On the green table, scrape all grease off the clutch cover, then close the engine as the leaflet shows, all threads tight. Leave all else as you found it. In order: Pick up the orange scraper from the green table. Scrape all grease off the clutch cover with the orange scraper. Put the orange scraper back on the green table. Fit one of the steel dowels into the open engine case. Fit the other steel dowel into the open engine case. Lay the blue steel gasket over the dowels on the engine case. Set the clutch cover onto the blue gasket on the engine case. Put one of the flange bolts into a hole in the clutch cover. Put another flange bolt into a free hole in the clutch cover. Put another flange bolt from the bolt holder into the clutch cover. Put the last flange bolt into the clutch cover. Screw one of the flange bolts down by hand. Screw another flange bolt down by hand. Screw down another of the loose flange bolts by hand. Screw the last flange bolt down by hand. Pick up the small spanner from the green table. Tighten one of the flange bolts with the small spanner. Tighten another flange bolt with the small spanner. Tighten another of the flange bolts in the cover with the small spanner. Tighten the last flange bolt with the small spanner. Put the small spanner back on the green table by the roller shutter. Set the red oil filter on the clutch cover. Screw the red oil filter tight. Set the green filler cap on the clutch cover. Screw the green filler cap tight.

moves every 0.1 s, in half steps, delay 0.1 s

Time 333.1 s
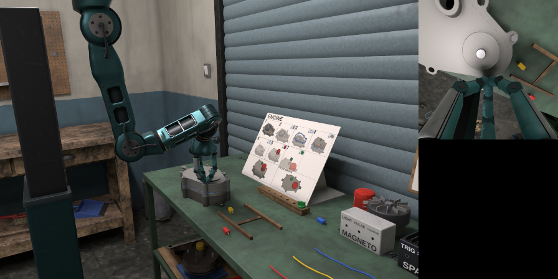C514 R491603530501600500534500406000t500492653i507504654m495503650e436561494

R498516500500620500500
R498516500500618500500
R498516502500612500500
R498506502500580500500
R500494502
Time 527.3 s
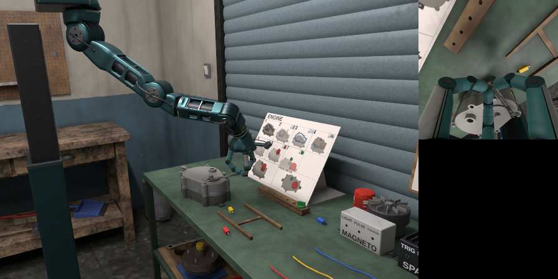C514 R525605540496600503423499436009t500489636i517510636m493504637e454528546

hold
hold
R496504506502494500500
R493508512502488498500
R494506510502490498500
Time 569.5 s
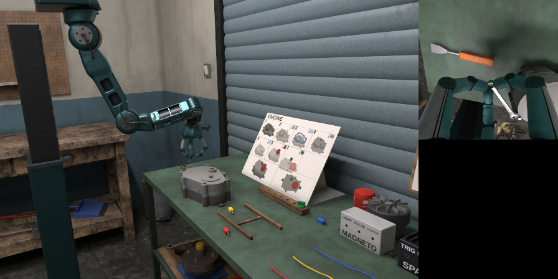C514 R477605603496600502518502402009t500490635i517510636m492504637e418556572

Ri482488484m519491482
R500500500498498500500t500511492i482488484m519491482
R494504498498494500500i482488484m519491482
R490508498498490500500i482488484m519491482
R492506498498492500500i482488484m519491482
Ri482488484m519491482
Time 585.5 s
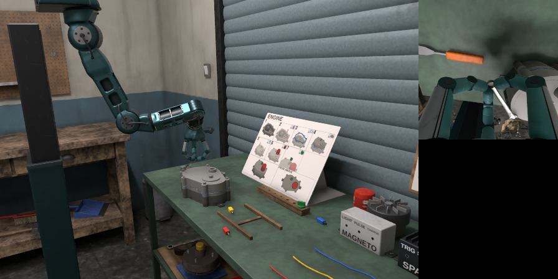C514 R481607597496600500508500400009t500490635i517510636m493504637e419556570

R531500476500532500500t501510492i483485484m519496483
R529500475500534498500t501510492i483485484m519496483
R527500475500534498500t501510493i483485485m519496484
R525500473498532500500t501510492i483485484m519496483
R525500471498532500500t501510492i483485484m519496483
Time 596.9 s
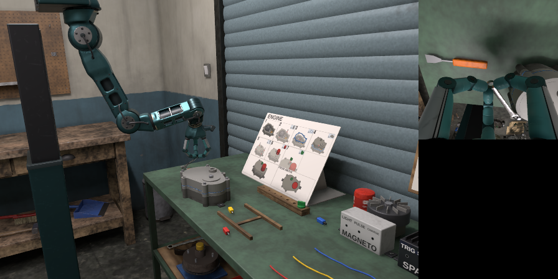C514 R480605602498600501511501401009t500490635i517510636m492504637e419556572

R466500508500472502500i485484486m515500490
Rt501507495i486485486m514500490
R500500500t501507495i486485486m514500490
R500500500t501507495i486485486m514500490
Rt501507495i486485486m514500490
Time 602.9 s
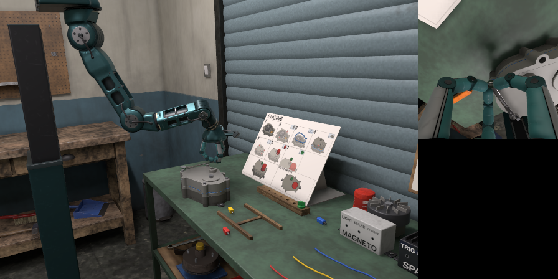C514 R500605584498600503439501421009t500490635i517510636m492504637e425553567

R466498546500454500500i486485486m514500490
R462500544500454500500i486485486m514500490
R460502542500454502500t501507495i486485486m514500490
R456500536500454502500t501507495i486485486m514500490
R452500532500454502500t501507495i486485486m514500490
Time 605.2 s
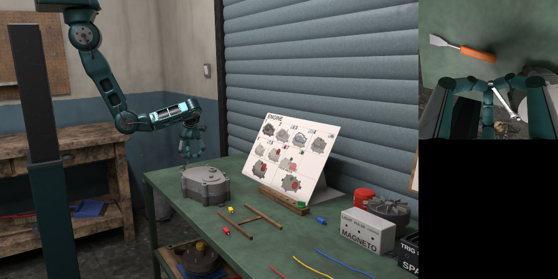C514 R474606602496600500527501404009t500490635i517510636m492504637e417556572

R499500488t501507495i486485486m514500490
R500500490t501507495i487485487m514500490
R500500490t501507495i486484486m515499489
R499500486t501509494i484484484m516498487
R500500498500500500500t501510492i482483482m518497485
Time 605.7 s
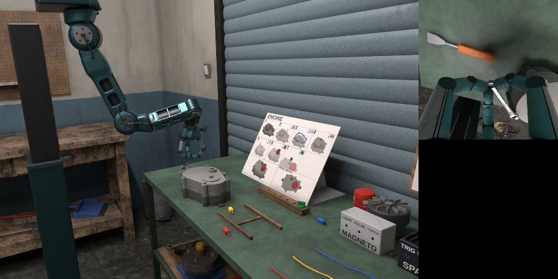C514 R475606601497600500527501404009t500490635i517510636m492504637e417556571

Rt501511492i483483483m519497485
Rt501511492i484484484m519497484
Rt501511492i485484485m519497485
Rt501511492i484484484m519497484
Rt501511492i483483484m519497485
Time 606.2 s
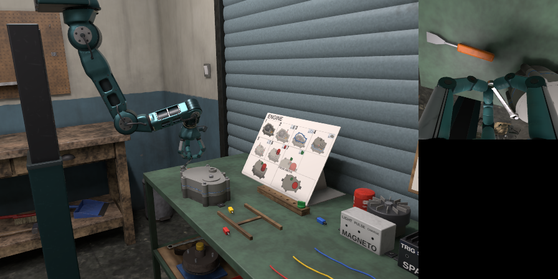C514 R474606601497600501526501404009t500490635i517510636m492504637e417556571

R498500502498500500500t501509494i486484486m517498487
R498498510t501508494i487485487m515499488
R499498516498500502500t501507495i487485487m515500489
R499498520t501507495i486485487m514500490
R499500518i486485487m514500490
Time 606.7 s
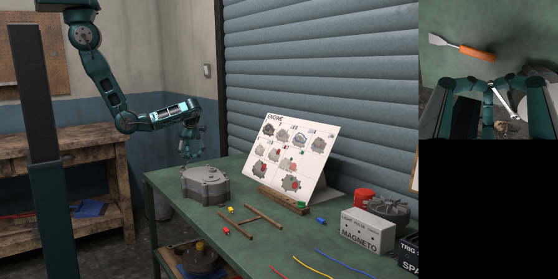C514 R474606603496600499526500404009t500490635i517510636m492504637e417556572

Ri486485487m514500490
Ri486485487m514500490
Ri486485487m514500490
Ri486485487m514500490
Ri486485487m514500490
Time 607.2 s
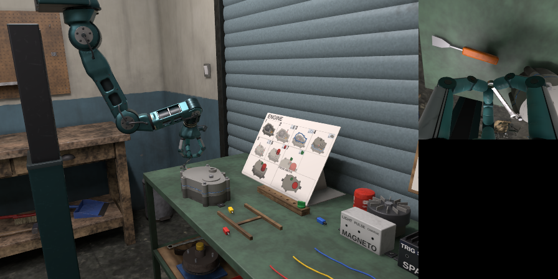C514 R474606604496600499526500404009t500490635i517510636m492504637e417556573

Ri486485487m514500490
Ri486485487m514500490
Ri486485487m514500490
R498498500500498500500i486485487m514500490
R492498498500492500500i486485487m514500490
R486500495500486498500i486485487m514500490
R488500497500488500500i486485487m514500490
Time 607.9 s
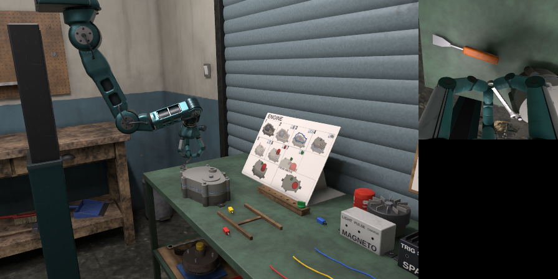C514 R473606604496600499529501404009t500490635i517510636m492504637e417556573

R496500498500496500500i486485487m514500490
Ri487485487m514500490
Ri487485487m514500490
Ri487485487m514500490
R500500498i487485487m514500490
R500500496i487485487m514500490
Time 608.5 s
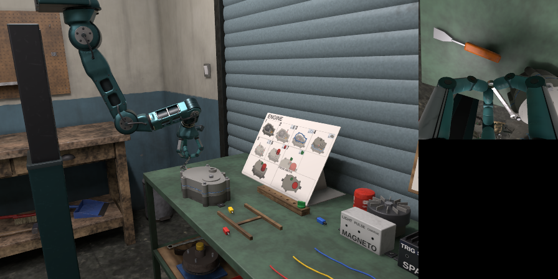C514 R472606604496600499533501406009t500490635i517510636m492504637e416557573

R500500494500500502500i487485487m514500490
R502500492i487485487m514500490
R502500490i487485487m514500490
R501500488i487485487m514500490
R501500488i487485487m514500490
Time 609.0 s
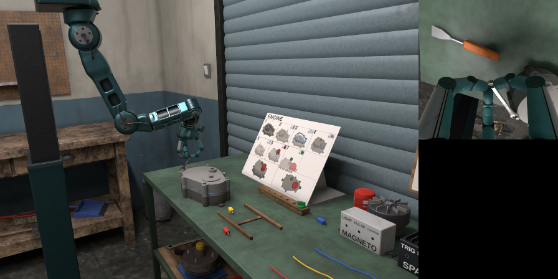C514 R472606602495600499533501406009t500490635i517510636m492504637e417556572

R502500490t501507495i486484486m515499489
R502498490t501509494i484484484m517498487
R502498490t501510493i482483483m518497485
R502500492t501511492i483483483m519496484
Rt501511492i484484484m519496484
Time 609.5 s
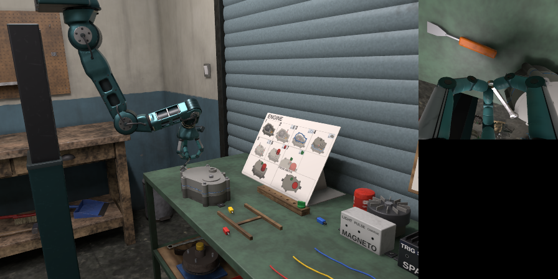C514 R472606599495600499533501406009t500490635i517510636m492504637e416557571

Rt501511492i484484485m519497484
Rt501511492i484484484m519497484
Rt501511492i483483484m519497484
Rt501511492i483483484m519497484
Rt501511492i484483484m519497484
R504502498t501511492i484484484m519497484
R510502498t501511492i484483484m519497484
R512502497500502500500t501511492i484484484m519497484
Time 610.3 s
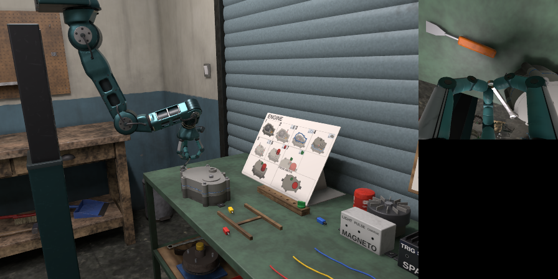C514 R473606599495600499533501406009t500490635i517510636m492504637e417557571

R514502497500506498500t501511492i485484485m519497484
R514502497500508498500t501511492i485484485m519497484
R514502497500508500500t501511492i485484485m519497485
R516500495500508500500t501511492i484483484m519497485
R518500495500510498500t501511492i483483483m519497485
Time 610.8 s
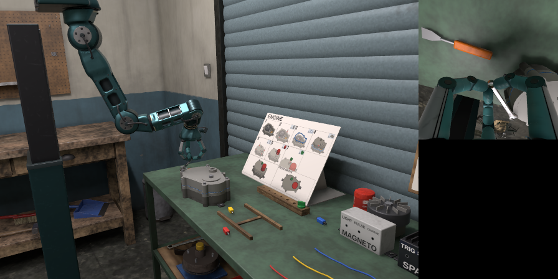C514 R475607598495600499527501404009t500490635i517510636m492504637e418556571

R518500495500510498500t501511492i483483483m519497485
R518500495500510498500t501511492i484483484m519497485
R520500493500510498500t501511492i484483484m519497485
R520500493500510498500t501511492i483483483m519497485
R518500493500510500500t501511492i483483483m518497485
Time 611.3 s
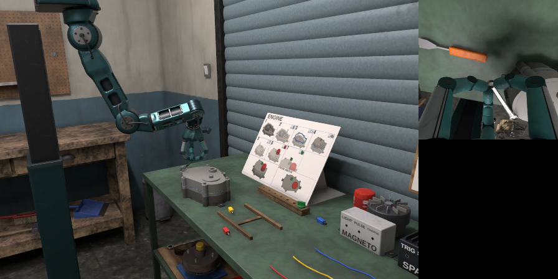C514 R478607598495600499517500402009t500490635i517510636m492504637e419556571

R518498493502510500500t501511492i484483484m518497485
R520498491502510498500t501511492i484483483m518497485
R520500491500510498500t501511492i483483483m518497485
R518500491500510498500t501511492i484483484m518498485
R518500491500510498500t501511492i484483484m518498485
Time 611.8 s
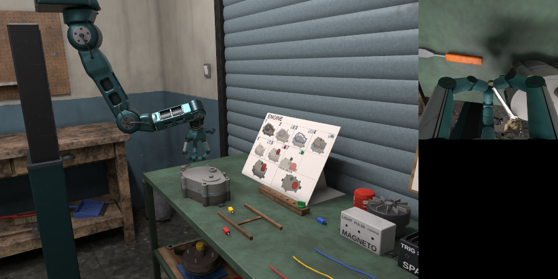C514 R481607597495600500507501400009t500490635i517510636m492504637e420555570

R518500491500510498500t501511492i484483483m518498485
R517498489500510498500t501511492i483483483m518498485
R519498489500512498500t501511492i483483483m518498485
R519500489500512498500t501511492i483483483m518498485
R517500489500510498500t501511492i484483483m518498485
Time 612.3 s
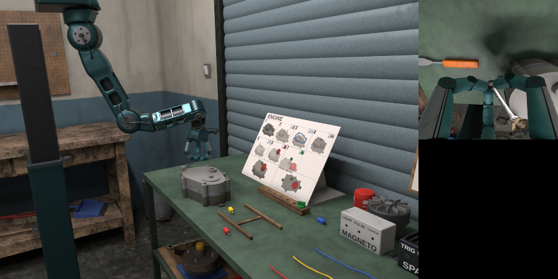C514 R484607595495600501496500400009t500490635i517510636m492504637e421555570

R517498489500510498500t501511492i484483483m518498485
R517498487500510500500t501511492i484483483m518498485
R517500487500510500500t501511492i483483483m518498486
R517500487500510498500t501511492i484483483m518498485
R517500487500512498500t501511492i484483484m518498486
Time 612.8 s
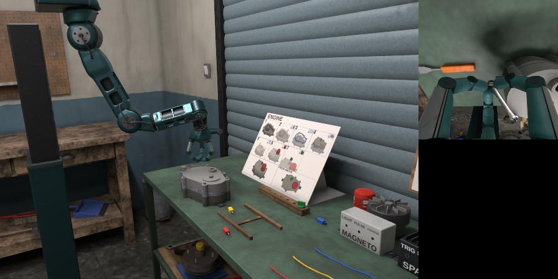C514 R486607594495600501487500401009t500490635i517510636m492504637e422555569

R515500487500512498500t501511492i484483484m518498486
R515500485500510498500t501511492i483483483m518498486
R515500485500510498500t501511492i482483482m518498486
R515500485500510500500t501511492i483483483m518498486
R515498485500510500500t501511492i484483483m518498486
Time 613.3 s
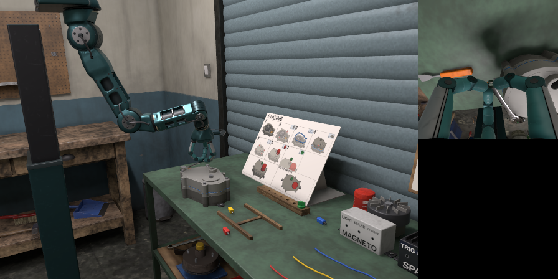C514 R488607592495600502477501403009t500490635i517510636m492504637e422555569

R515498483498512498500t501511492i484483483m518498486
R515500483498512498500t501511492i483483483m518498486
R515500483500510498500t501511492i483483482m518498486
R515500483500510498500t501511492i483483482m518498486
R515498481500512498500t501511492i484483483m518498486
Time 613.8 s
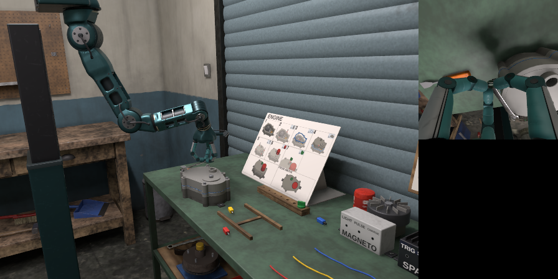C514 R491607590495600502467500405009t500490635i517510636m492504637e422555568

R515498481500512498500t501511492i484483483m518498486
R513500481500510498500t501511492i483483482m518498486
R513500481498510500500t501511492i483483482m518498486
R513500481498510500500t501511492i483483483m518499486
R513500481500512498500t501511492i484483483m518499486
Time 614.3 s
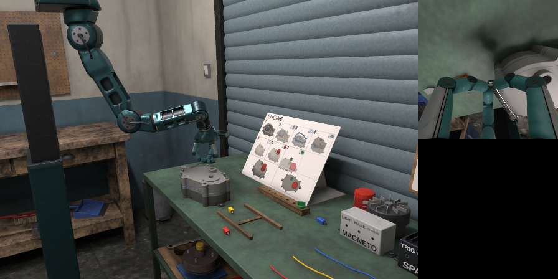C514 R493607587496600502458500409009t500490635i517510636m492504637e422555567

R513498479500512498500t501511492i484483483m518499486
R511498479500510498500t501511492i483483482m518499486
R511500479500510498500t501511492i483483482m518499486
R511500479498512498500t501511492i483483483m518499486
R511500479498512500500t501511492i484483483m518499486
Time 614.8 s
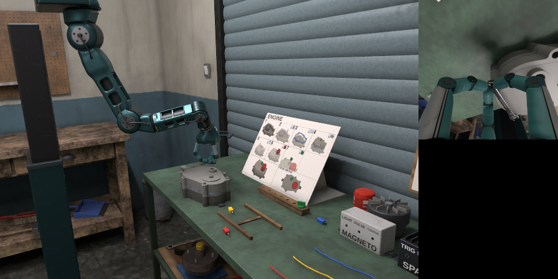C514 R495607585496600503449501414009t500490635i516509636m492505637e422555567

R511500477500510500500t501511492i483483482m518499486
R511500477500510498500t501511492i483483482m518499486
R509500478498510498500t501511492i484483483m518499486
R509498478498510498500t501511492i485483484m518499486
R509500478500512500500t501511492i484483483m518499486
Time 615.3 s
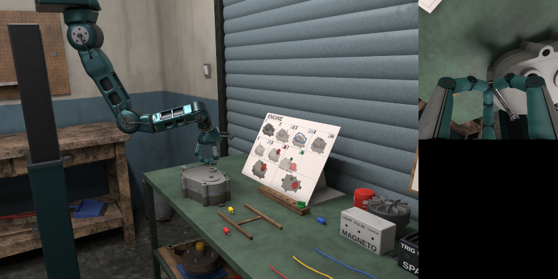C514 R496607582496600503440500420009t500490635i516509636m492505637e422555566

R509500476500512500500t501511492i483483482m518499486
R509500476498510498500t501511492i483483482m518499486
R507500476498510498500t501511492i484483483m518499486
R507500478498512498500t501511492i485483484m518499486
R505500480498508500500t501511492i484483483m518499486
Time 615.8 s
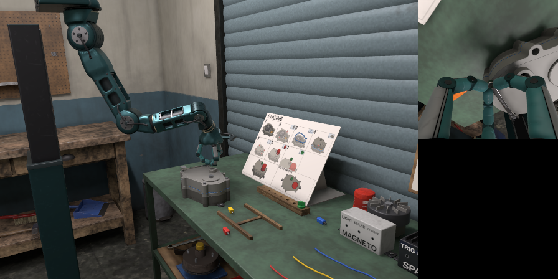C514 R497607579497600504432501426009t500490635i516509636m492505637e421555565

Rt501511492i483482481m518499486
R503500486t501511492i483482481m518499486
Rt501511492i484483483m518499486
Rt501511492i484483483m518499486
R500498490500496498500t501511492i484483483m518499486
R498496496500492498500t501511492i483483482m518499486
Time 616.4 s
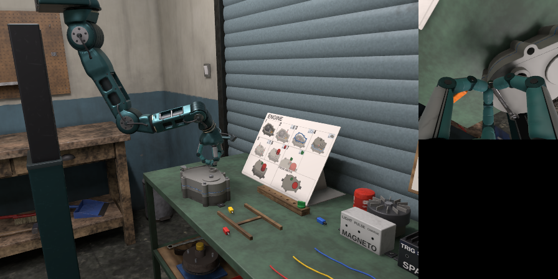C514 R498607578497600503430500429009t500490635i516509636m492505637e421555565

R500496502500492498500t501511492i485483484m518499487
R506498504t501511492i483482481m518499486
R514498505t501510492i483482481m518499486
R522496509t501510492i483482482m519499486
R527494513t501510493i483483482m519499486
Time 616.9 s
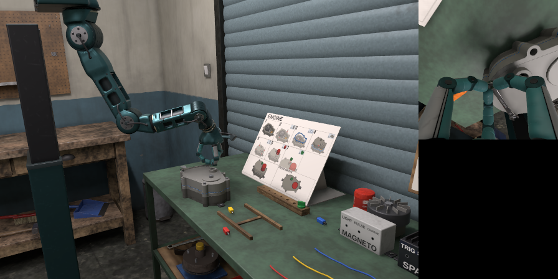C514 R498606579497600503432500426009t500491635i516509635m491505637e422555566

R529490515t501509493i484483483m521498484
R517492523500486498500t501509494i484484484m522497484
R490500539500468500500t501509494i485484485m522497484
R472500547500458500500t501509493i485484484m522497483
R462498546500454500500t501508494i485484485m522497483
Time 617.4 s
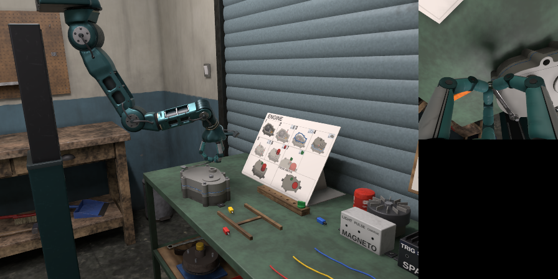C514 R500605586498600503445501417009t500491635i515509635m490506638e425553567

R460496542500454500500t501508494i484484484m522497483
R460500540500454500500t501507495i486485487m520498485
R460502536500456502500t501505496i490487489m517498487
R456502532500456502500t501505496i489487489m517498487
R451500528500454502500t501506496i487486488m518497487
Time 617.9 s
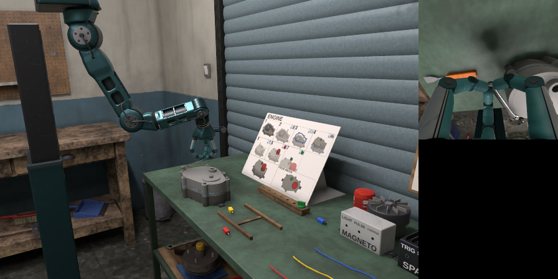C514 R489605597497600501484500401009t500491635i515509635m490506638e423554570

R447498525500454502500t501505497i488486489m517498487
R445498519500454502500t501506496i487486488m518497486
R445500515500456500500t501505497i488487489m517497487
R460500510500468500500t501506496i488486488m518497485
R482502505500484502500t501505496i488487489m518497486
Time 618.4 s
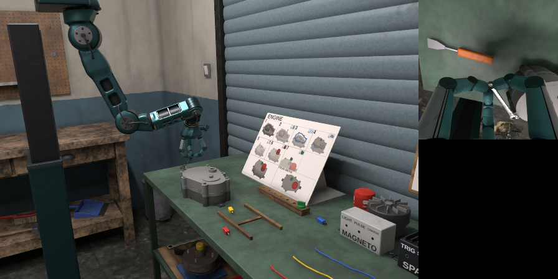C514 R475605602497600499526500403009t500491635i515509635m490506638e418556572

Rt501505497i489487490m518497486
Ri489487490m518497486
Ri489487490m518497486
Ri489487490m518497486
Ri489487490m518497485
Ri489487490m518496485
R500498500i489488490m518496485
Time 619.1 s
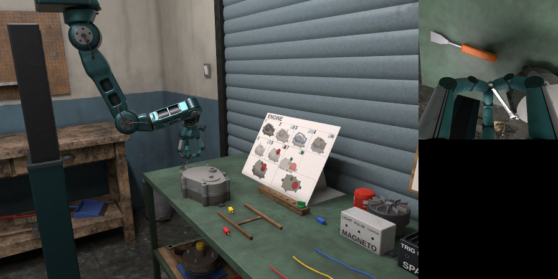C514 R474605603496600499529501404009t500491635i515509635m490506638e417556572

R500490500i489488490m518496484
R498476500i489488490m518496484
R482478497496500500500i489488490m519496484
R456494494494496500500i489488491m519496484
R446524495498496498500i489488491m519496484
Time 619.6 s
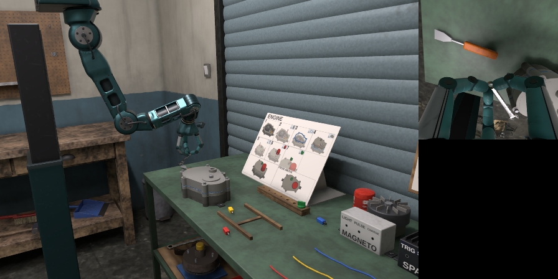C514 R471602602497600498530499405009t500491635i515509635m490506638e416557572

R452554494504496496500i489488491m519496484
R468570496506498494500i489488491m519495483
R486572499i489488491m519495483
R498562500i488488490m520495482
R502548500t501506496i487487489m521494480
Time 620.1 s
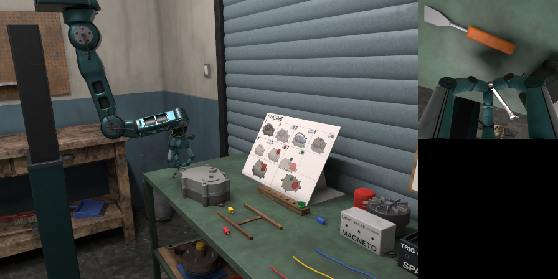C514 R462618601500600500532500405009t500491635i515509635m490506638e404560570

R502530500t501508495i485487487m523493478
Rt501508494i484486486m524492476
Ri484486486m524492476
Ri484486487m524492476
Ri484487487m524492476
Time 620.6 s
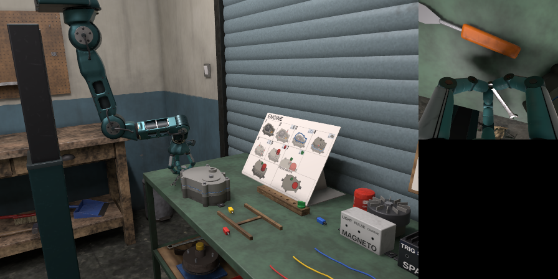C514 R463622601500600500532500405009t500491635i515509635m490506638e404560570

R500508500i485487487m524492475
R500520500500498500500t500508495i485487487m524492475
R500528500i484487487m524492475
R500528500i484487487m524492475
R500522500i484487487m524492474
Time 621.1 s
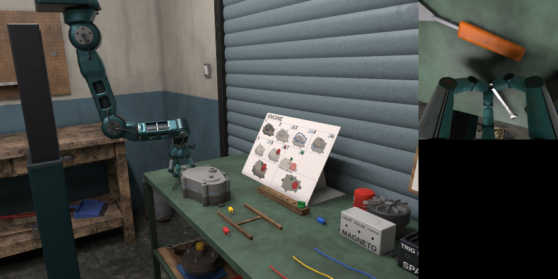C514 R462627601500600500533500405009t500491635i515509635m490506638e404560570

R500516500i484487487m524492474
R500510500i484487487m525492474
Ri484487487m525492474
Ri484487487m525492474
Ri484487488m525491474
Ri485488488m524490476
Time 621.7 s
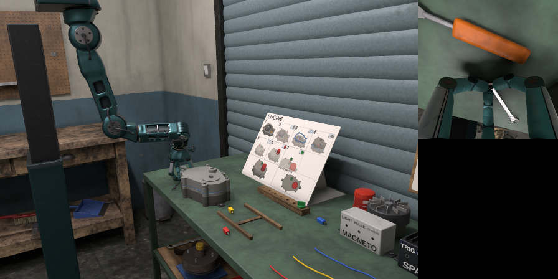C514 R463630601500600500533500405009t500491635i515509635m490506638e405560570

Rt500504498i492494495m513495490
Rt500499500i499500500m501500500
Ri501500500m499500500
Rt500498500i502501500m498501500
Rt500497500i502501500m497502500
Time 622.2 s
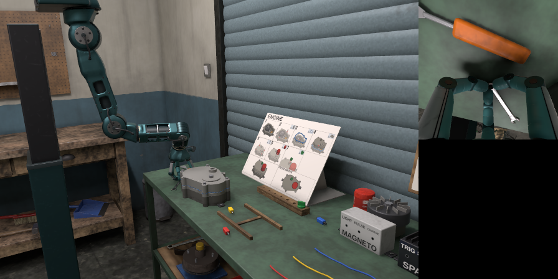C514 R463630601500600500533500405009t500490635i515509635m490506638e405560570

Rt500496500i503502500m496502500
Rt500489501i508505501m489506499
Rt500485502i512507504m487507499
Rt500487501i509505502m490506499
Ri504502500
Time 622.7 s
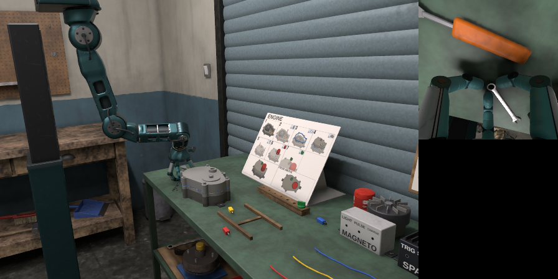C514 R463630601500600500533500405030t500479636i523513637m480511637e405560570

Ri499500499
Ri497499499
hold
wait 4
R500498500
R500496500
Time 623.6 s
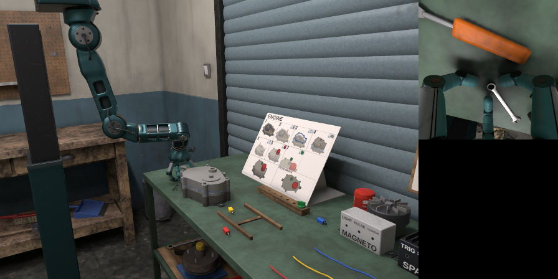C514 R463630601500600500533500405041t500472636i525514637m475514637e405560570

hold
hold
R500502500
R502508496500496502500
R504512494500492502500
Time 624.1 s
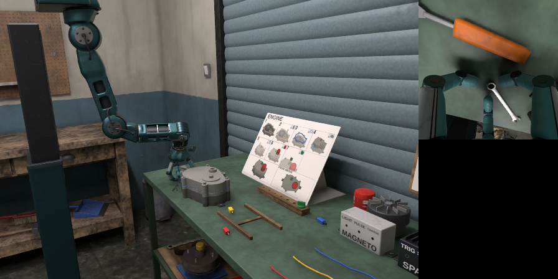C514 R463630601500600500533500406041t500472636i525514637m475514637e405560570

R502508494
R500504496500498500500
hold
Rm500500501
Rt500502501i498499501m502499501
Rt500504501i496498501m504498501
Rt500505500
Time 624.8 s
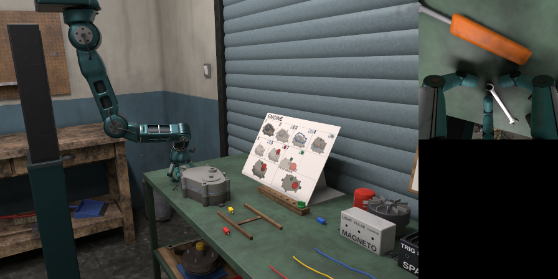C514 R463630600499600500536500407039t500472636i524514636m476514636e407559570

R500502500t500504500i496498500m504498500
Rt500503500i496498500m504498500
Rt500503500i496498500m504498500
Rt500503500i496498500m504498500
Rt500503500i496498500m504498500
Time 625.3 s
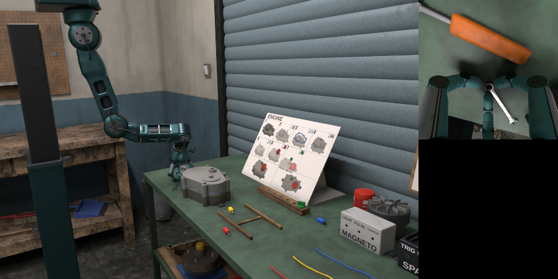C514 R463630600499600500536500407024t500479636i517510636m482510636e407559570

Rt500503500i496498500m504498500
Rt500504500i500500501m504498500
Rt500504500m504498500
Rt500504500m504498500
Rt500504500m504497500
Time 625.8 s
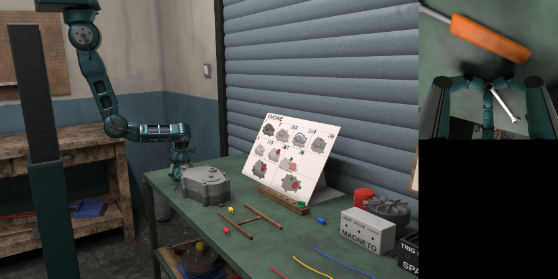C514 R463630600499600500536500407017t500484636i515509636m486508636e407559570

Rt500504500m504497500
Rt500499500m505497500
R500502500m505497500
Rt500500499i499500500m501500500
Rt500507497i492495495m507496494
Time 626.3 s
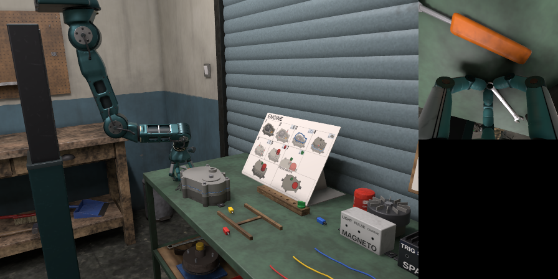C514 R463630600499600500536500407014t500486636i517510637m490506637e406559570

Rt500512493i485491489m513492488
R500500500t500514490i480489484m518490483
R500500500t500512491m517490485
Rt500512491i480488484
R502502500
